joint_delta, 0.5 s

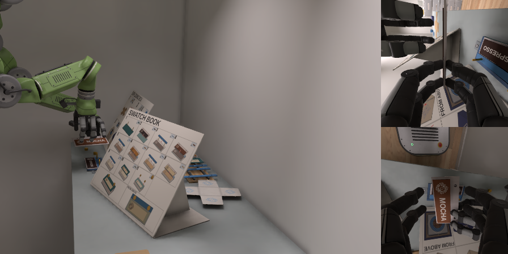R joints -21 -36 50 92 59 -125 -21, 343 -28 150, 0 27 -96, 0 96 27, 69, tips 18 -42 147, 18 43 147, -18 43 147, -18 -43 147. L joints 9 -13 37 46 110 -113 -75, 412 9 119, 0 -96 -27, 0 27 -96, 0, tips 18 7 147, 18 -7 146, -18 -6 146, -18 8 146. Torso joints 845. Base. Camera 20 -1366 496, 49 84 -22, 87 -50 6

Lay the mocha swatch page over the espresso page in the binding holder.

R508524444484486582426501t500500500i500500500m500500500r500500500 Lt500494498i500509496m500511495r500490495 B500500500
